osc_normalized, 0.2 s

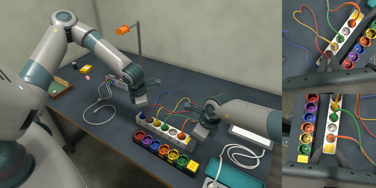R 551 -65 830, -3 26 -97, 99 13 0, 50. L 521 149 858, 16 -13 -98, -61 -79 0, 13. Camera 113 -271 1490, 51 58 -64, 71 -70 -7

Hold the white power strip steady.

[0.000, 0.000, 0.000, 0.000, 0.000, 0.000, 0.38, 0.000, -0.007, -0.025, 0.000, 0.000, 0.000, 1.00]
